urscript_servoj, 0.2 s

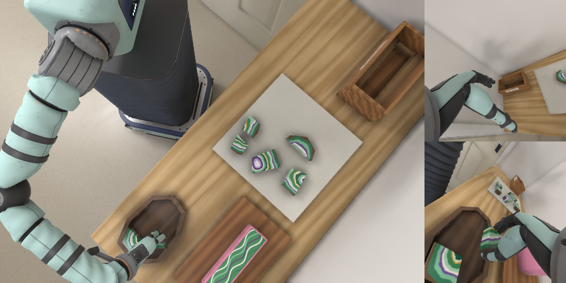R joints -40 71 30 82 145 -85 -63, 210 -602 97, 1 1 -100, 67 74 1, 44, tips 13 11 104, 18 67 105, 3 68 105. L joints 131 45 -86 86 128 -100 100, 478 14 499, 0 0 -100, -100 0 0, 81, tips 13 10 103, 18 -89 104, 3 -90 105. Torso joints 325. Base. Camera 356 -422 1041, -4 14 -99, 98 21 -1
servoj([-0.6972, 1.2373, 0.5245, 1.4377, 2.5237, -1.4868, -1.0969]) # right
rq_move(117) # right
set_thumb([0.013, 0.011, 0.104]) # right
set_index([0.018, 0.067, 0.105]) # right
set_middle([0.003, 0.068, 0.105]) # right
servoj([2.2932, 0.7871, -1.5012, 1.5078, 2.2291, -1.7427, 1.7510]) # left
rq_move(0) # left
set_thumb([0.013, 0.010, 0.103]) # left
set_index([0.018, -0.089, 0.104]) # left
set_middle([0.003, -0.090, 0.105]) # left
set_torso([0.325])
set_base([0.000, 0.000, 0.0000])

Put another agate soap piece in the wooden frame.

servoj([-0.5846, 1.2597, 0.4494, 1.1852, 2.6249, -1.7113, -1.2385]) # right
rq_move(164) # right
set_thumb([0.014, 0.025, 0.102]) # right
set_index([0.017, 0.058, 0.104]) # right
set_middle([0.003, 0.062, 0.104]) # right
set_base([0.000, 0.000, 0.0004])
